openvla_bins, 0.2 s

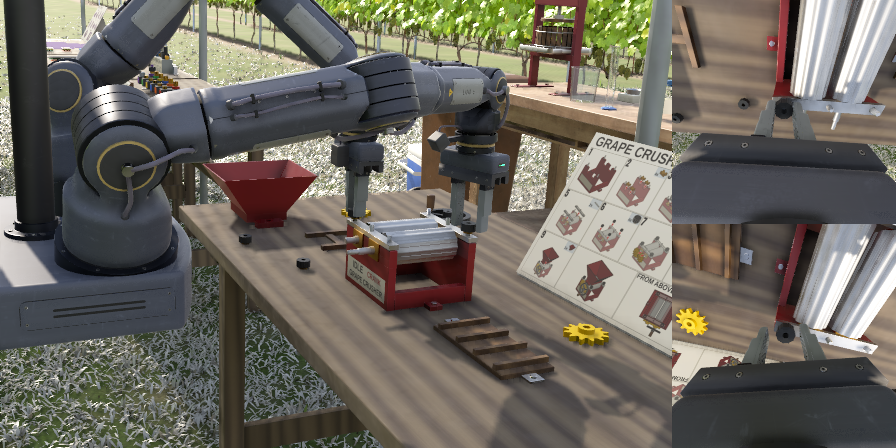R 224 -4 1447, -3 96 27, -68 -22 70, 42. L 35 -29 1513, -4 96 27, 39 26 -88, 23. Base. Camera 519, 4 -96 -27

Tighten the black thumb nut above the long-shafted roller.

128 128 130 127 150 135 4 128 128 128 125 212 152 0 128 128 128
